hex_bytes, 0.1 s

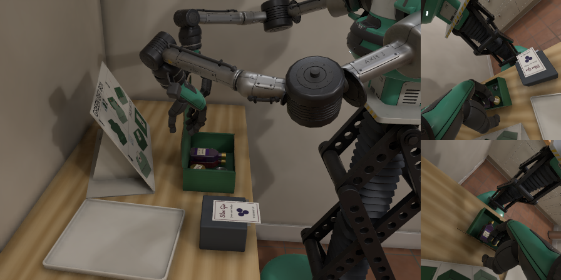R -47 441 1088, -43 90 -3, 90 42 -13, 30, tips 15 25 124, 21 69 125, 4 70 125, -12 70 122, -28 72 109. L -52 430 822, -28 94 18, -92 -20 -34, 30, tips 15 -24 125, 21 -70 125, 4 -69 125, -13 -70 121, -28 -72 109. Base. Camera 671, 2 49 87, 100 -4 0

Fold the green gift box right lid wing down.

7FF8147E793D7E57EFAF8800800800800800800800800800800800800800800800800800800800800800B11800800800800800800800800800800800800800800800800800800
